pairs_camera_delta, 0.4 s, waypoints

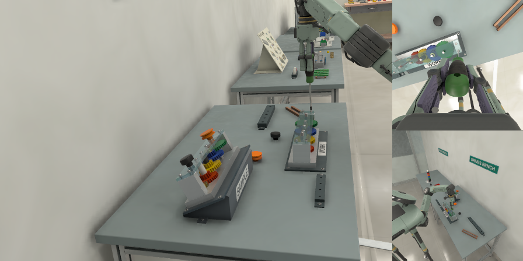R 411 -240 1481, 11 94 32, 59 -32 74, 33. Base. Camera 568, -11 -94 -32

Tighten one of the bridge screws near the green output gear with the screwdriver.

position x=+2 y=+1 z=-4 rotation rx=-5.1 ry=-45.5 rz=-15.3 grip=-32 | base forward=+0 left=+0 turn_left=+0.0
